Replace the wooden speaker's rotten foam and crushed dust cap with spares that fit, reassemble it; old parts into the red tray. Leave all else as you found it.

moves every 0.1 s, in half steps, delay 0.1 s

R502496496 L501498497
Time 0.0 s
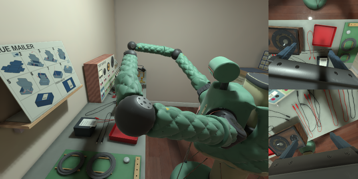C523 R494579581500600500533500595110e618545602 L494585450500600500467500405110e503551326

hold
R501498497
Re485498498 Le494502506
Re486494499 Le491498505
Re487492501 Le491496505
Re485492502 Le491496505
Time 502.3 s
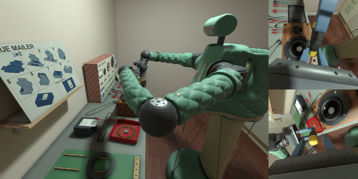C523 R508578495468574441536567565058e572557643 L503594485534571562587500451026e521554330

R516484586506520487500e566478540 L495506445494518513500
R507512594509526483500e566488537 L492512423491524517500
R503526591509528483500 L489516411490528518500
R500526591510530482500 L484512402488530519500
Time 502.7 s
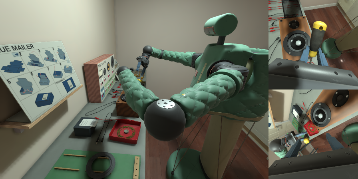C523 R512574516467580449552560561088e591551654 L501596471535577553578507438026e527553322

R502534590510530482500 L486522394488528519500e536496458
R502530590510530482500e546498519 L486524390490526518500e540498458
R503526587510528482500 L485524393491526517500e542500457
R502526590510530482500 L484526391491524517500e544498457
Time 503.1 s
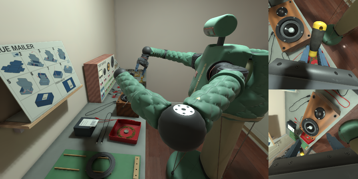C523 R512581537468587463572548550088e604551659 L498601449533586539562511423026e537552312

R504530589510530482500 L485532393492520514500e546504459
R503526584509528483500 L484530395491520512500
R503528580509526483500 L483532394491520512500
R502520562507520489500 L484530395492518514500
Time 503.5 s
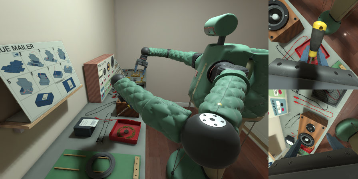C523 R512588556474593475587534535088e613551661 L494609425529591529548512413026e548553302

R503510540505514492500 L484530395492518514500
R505504520 L484530395494520513500e542502473
R501500506502502499500 L483530394494520513500e541498476
L484528395492518514500
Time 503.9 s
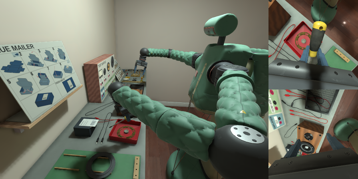C523 R512590564477595480591529529088e616551662 L490616402524595521533512406026e561553294

L484530395492518514500
L484530395492520514500
L483530396491520512500
L484528398491518512500
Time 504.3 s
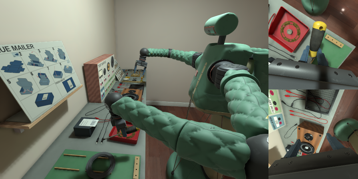C523 R512590563477595480592528529088e615551662 L486623379516598513518510402026e572554288

L483528396492518514500
L483528396492520514500
L484528398492520514500
L486534401494518513500
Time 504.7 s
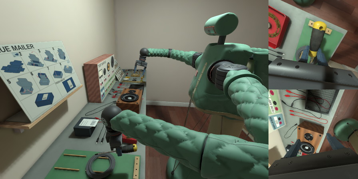C523 R512590563477595480592528529088e615551662 L482630356508600505502505400026e583554283

L484542407494516513500
L488556426494514510500
L493568457497508506500
L497564483498504504500
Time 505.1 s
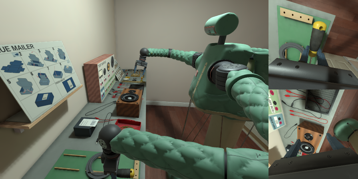C523 R512590563477595480591528529088e615551662 L479642337501600501491501400026e588555282

L501546497
L503522501
hold
hold
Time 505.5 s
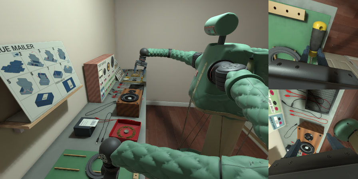C523 R512590563477595480592528529088e615551662 L479651336500600500489500401026e587556282

hold
hold
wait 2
R504498502 L501494502
hold
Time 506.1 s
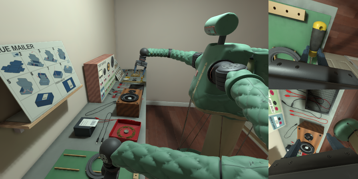C523 R512590563477595480592528529088e615551662 L479651336500600500490500401026e587556282

hold
hold
L501508502
L501518502499502498500e476502507
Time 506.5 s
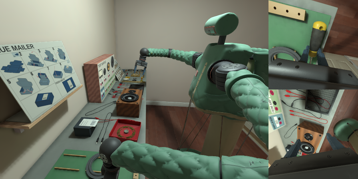C523 R512590563477595480591528529088e615551662 L479652336500600500490500401026e586557282

L501520502
L501512502500500500500
L503506501
L503500501500500500524
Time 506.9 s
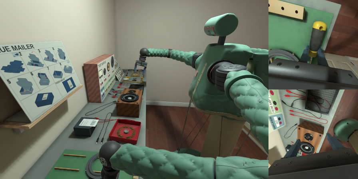C523 R512590563477595480592528529088e615551662 L478656336501600500489500401026e585557283

hold
hold
L503496501
hold
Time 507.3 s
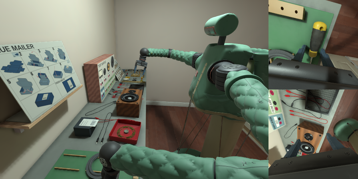C523 R512590563477595480592528529088e615551662 L479656336501600500489500401050e584557283

hold
L503494501500500500512
L503482501
L501466502
L501438502
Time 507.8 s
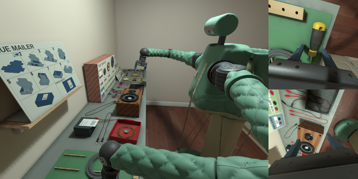C523 R512590563477595480592528529088e615551662 L479654336501600500489500401062e585557283

L502416508500498500526
L506410529500496500500
R502498503 L508418553500492500500
R502500515502502499500 L511444582500486500500
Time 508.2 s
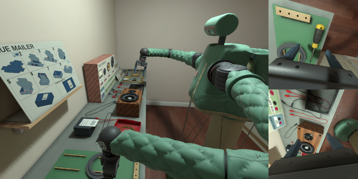C523 R512590564477595480591528529088e615551662 L479635342501600500492500400088e587554282

R502504531501504497500 L513466601500482500500
R502510555501508495500 L515478607500482500500e444498519
R504512577503512494500 L516478609500482500500e438498525
R504514589505514492500 L515474612500482500500
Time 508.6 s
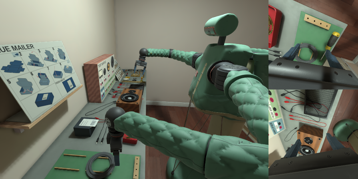C523 R512593575479596483594524524088e622552663 L482630365500600500506500400088e578554285

R505514590505514492500 L518478608500482500500
R505514590505512492500 L515480607500482500500
R504514589505512492500 L514480606500482500500
R502514590505514492500 L515478607500482500500e420500545
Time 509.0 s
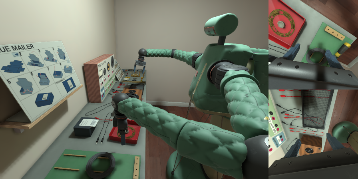C523 R512596595484598488597518515088e631552665 L485626389500600500520499402088e564555292

R504514589505514492500e520496502 L515478607503482501500e423496546
R505514590505514492500 L516478609503482501500
R505512590505514492500 L517478606500480500500
R504514589505514492500 L517478606500480500500
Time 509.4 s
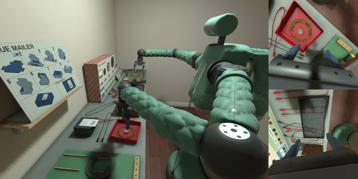C523 R513600612488599492599513506088e636551665 L488622409500600500532500405088e553554299

R503514587505514492500 L515478607500482500500
R504514589505514492500 L513480608502482499500e417500575
R505514587505514492500 L514482606503482501500e420494580
R505522583505512492500e493504500 L513482604501480502500
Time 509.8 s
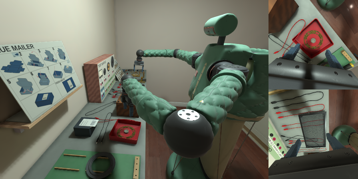C523 R513603632493600495600506496088e640552666 L490618434500600500546500411088e535555313

R504532577505512492500e488500500 L514484606500480500500
R502546566506510494500 L514486606500480500500
R502564555506508494500 L515492607502480499500
R503572536503506498500 L509490606503480501500
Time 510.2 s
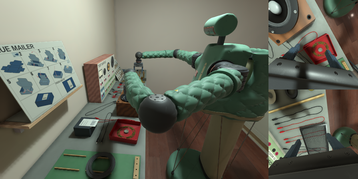C523 R514613649499600499599501488088e640552666 L493615458500600499559500419088e519553332

R502578520502504499500 L509494606501478502500
R504584507 L513496608500478500500
R502584499 L510496608500478500500
R503582498 L510496608503478501500
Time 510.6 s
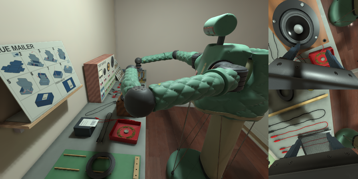C523 R514632653500600500599500485088e639555665 L495614482500600499571499430088e507555353

R503576498 L510496608503478501500
R502556496 L510496608501478502500e465504618
R502534496e475508496 L509498606500478500500e470504618
R501512497 L509496606500478500500e477506618
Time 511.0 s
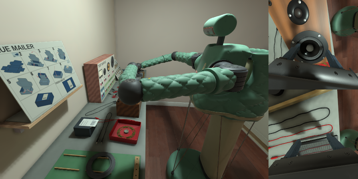C523 R514648653500600500599500485088e636559665 L497614510500600499584499445088e497556383

R501498497 L509496606501478502500e483506612
L511498605503478501500
L510496608503476501500
L509496606501478502500
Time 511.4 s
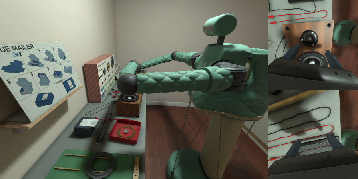C523 R514649653500600500599500485088e636558665 L499614534500600500592500461088e494556407

L510498608501478502500
L510500608501478502500
L510506603501478502500
L509528594500480500500
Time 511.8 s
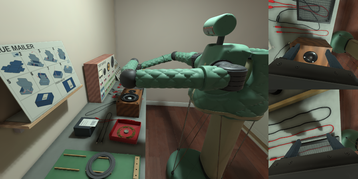C523 R514649653500600500599500485088e636558665 L501615558500600500597500477088e496557431

L508556577502484499500
L505582548503490501500
L501596518
L501600502
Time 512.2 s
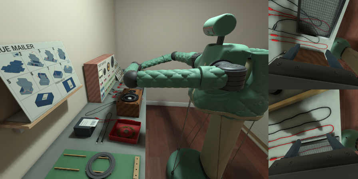C523 R514649653500600500599500485088e636558665 L502632570500600500599500485088e499566443

L502590499
L502562499
L502538499
L501516497
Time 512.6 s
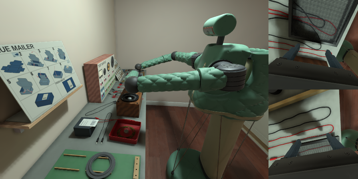C523 R514649653500600500599500485088e636558665 L502647570500600500599500485088e501573444

hold
hold
hold
hold
hold
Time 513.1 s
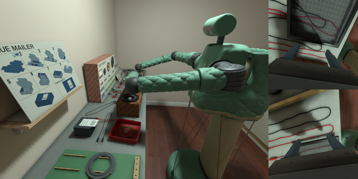C523 R514649653500600500599500485088e636558665 L502648570500600500599500485088e501574444

R502496496
R500494493 L501498495
hold
hold
L503496498
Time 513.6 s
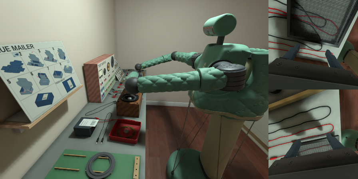C523 R513648653500600500599500485088e635558665 L501648570500600500599500485088e501575444

hold
R503498498 L501498497
R503504498 L501504497
R502512499 L501514497
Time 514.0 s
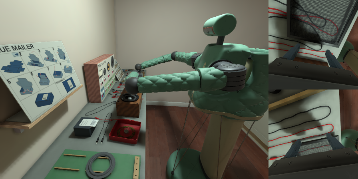C523 R514649653500600500599500485088e636558665 L501648570500600500599500485088e501575444

R501522497 L501524497
R501526497 L501528497
R502522499 L502522499
R501512497 L503512501
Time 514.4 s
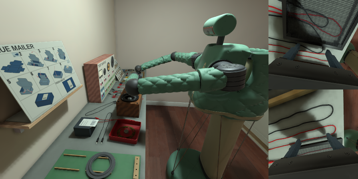C523 R514654653500600500599500485088e634560665 L501654570500600500599500485088e501577444

R499502491 L503504505
R500496484 L503498510
R499496482 L504496514
R499496482 L504496514
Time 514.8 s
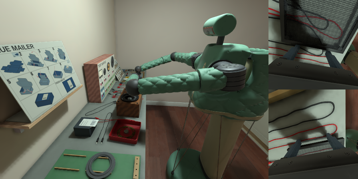C523 R513656651500600500599500485088e634560665 L502655572500600500599500485088e502578446

R499496482 L505498513
R497494479 L506494515
R497482479 L507484512
R498464480 L507464512
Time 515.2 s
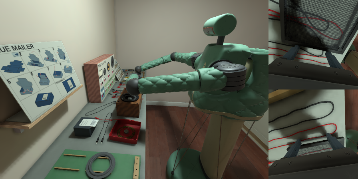C523 R513655651500600501599500485088e633560665 L501655572500600498599500485088e503578447

R498438480 L507436512
R498416480 L509412511
R499398482 L509396511
R499392479 L508390509
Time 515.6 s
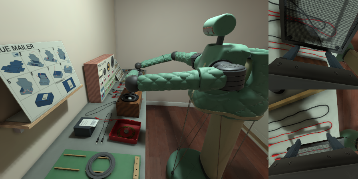C523 R513639651500600502599500485088e637557665 L501639572499600499599500485088e501569446

R496390474 L508388505
R495398461 L504396491
R491418433e471492498 L499416463
R486444406e461494497 L495442436
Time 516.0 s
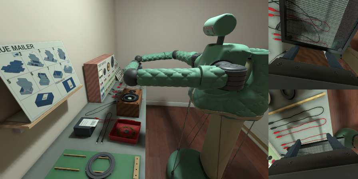C523 R513620647500600502599500485088e638554665 L501620569499600499599501485088e499560444

R484468386 L492468416
R484488379 L493488409
R483498377 L492496407
R483500377 L493498406
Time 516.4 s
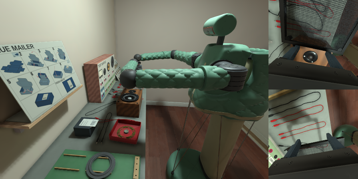C523 R510615627500600502599500485088e631554665 L498616548499600499599501485088e495556425

R484498379e430506488 L494498408
R485498376 L493498406
R484498375 L491498406
R485500376 L492498407
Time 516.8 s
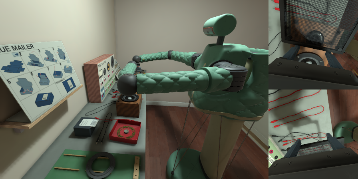C523 R506616604501600502599500485088e619555663 L494616526499600499599501485088e495557402

R484500379 L492498407
R486498383 L492498412
R486498390e417508470 L493498418
R489498402 L497498432
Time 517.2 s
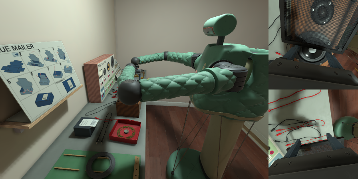C523 R503617580501600502599499485088e601558657 L490617501499600499599501485088e499557375

R492496428 L501496458
R497498451 L503496482
R499496470 L505494501
L508494509
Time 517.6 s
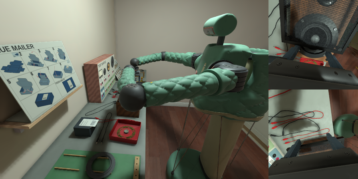C523 R501617572501600502599499485088e595558655 L489617493499600499599501485088e501557368

hold
hold
R498496469 L505496501
R496496454 L503496489
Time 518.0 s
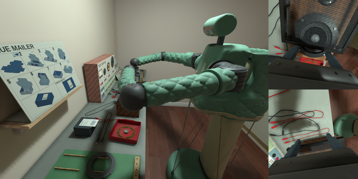C523 R501617571501600501599499485088e595558655 L489617492499600498599501485088e501557368

R492498432 L500498465
R490498413 L499500447
R489502402 L497502437
R489504407 L498504441
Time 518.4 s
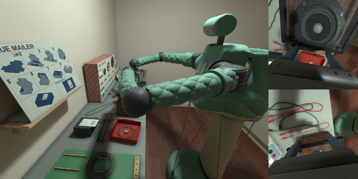C523 R499619557501600502599499485088e584560649 L487619479499600498599501485088e506558354

R494510434 L501510469
R498514462 L504514500e500508500
R500510477e482506490 L507508517e495510515
L508498518e494508513
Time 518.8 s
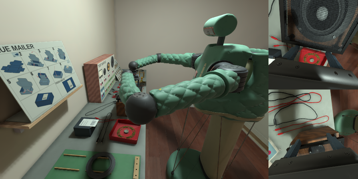C523 R499622551501600502599499485088e579562647 L486622473499600498599501485088e509558350

Le494506513
hold
hold
hold
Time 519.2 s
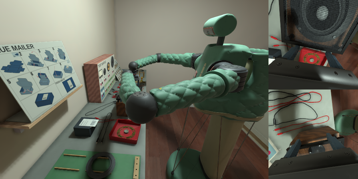C523 R498622551501600502599499485088e579562647 L486622472499600498599501485088e509558349

R499498479 L507498517
R499502479 L508502518
R499506479 L507506517
R499506479 L507506517
